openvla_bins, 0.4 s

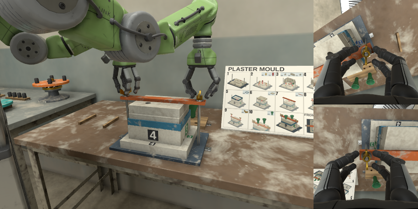R 150 -39 662, 3 96 29, -95 -6 32, 31, tips 18 -23 147, 18 24 147, -18 23 147, -18 -34 147. L -120 -59 766, 3 96 29, -66 -20 73, 33, tips 19 24 147, 18 -25 147, -18 -33 146, -18 24 147. Base. Camera 371, -4 -96 -29

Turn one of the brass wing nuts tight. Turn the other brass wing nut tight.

127 128 127 128 128 128 28 128 134 128 128 123 128 128 122 128 128 128 128 127 128 127 128 128 128 31 128 123 128 128 134 128 128 128 128 128 123 128 128 128 128
